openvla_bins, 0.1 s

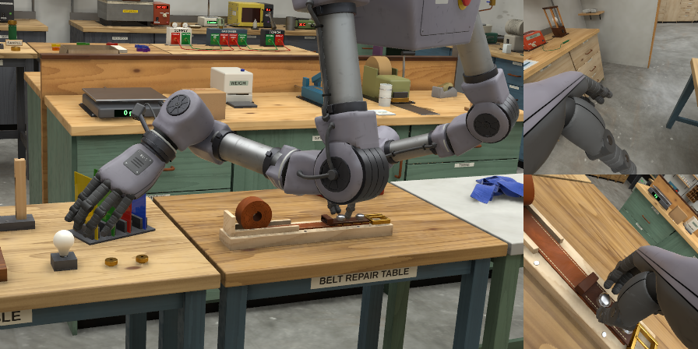R 204 93 2076, -4 96 26, -61 -23 76, 30, tips 16 24 125, 22 70 126, 5 69 125, -11 40 66, -27 38 60. L -279 62 1387, -48 76 43, 45 -21 87, 96, tips 15 12 123, 26 -105 124, 5 -106 125, -16 -106 122, -40 -102 103. Base. Camera 682, 6 -96 -26

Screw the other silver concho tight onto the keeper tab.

128 128 128 130 95 119 82 128 128 128 128 128 128 128 128 128 128 128 128 128 128 128 128 128 128 128 128 128 255 128 128 128 128 128 128 128 128 128 128 128 128 128 128 128 128 128 128
